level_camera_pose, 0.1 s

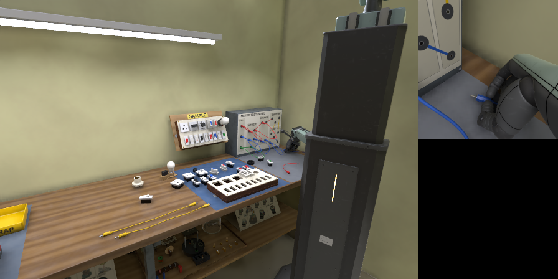R 596 554 1673, -29 91 29, 64 -4 77, 0, tips 23 41 128, 25 66 129, 8 52 79, -14 50 71. Base. Camera 551, 0 26 96, 100 0 0
R649638668471591529564496577000t500500500i500500500m500500500r500500500 B500500500

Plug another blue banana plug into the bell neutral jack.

R649639669470591529564496577000t500507498i501494498m500501497r500501498
